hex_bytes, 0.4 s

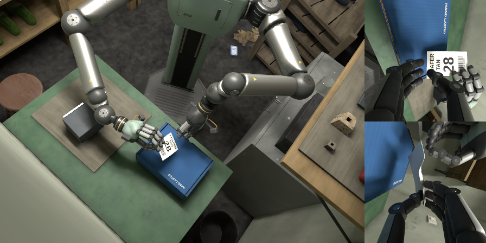R 83 1009 343, 89 5 -45, 24 -89 38, 0, tips 0 -9 145, 23 5 146, 0 5 146, -23 1 145. L 177 1028 405, -40 85 -36, -64 -53 -55, 6, tips 0 12 145, 23 -11 146, 0 -11 147, -23 -11 146. Base. Camera 1197, 16 90 40, 99 -17 0

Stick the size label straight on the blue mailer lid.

850723A7B748A35719FF280080080080080080080080080080080080080E7FB7FB800800800F33800800800800800800800800800800800800800800800
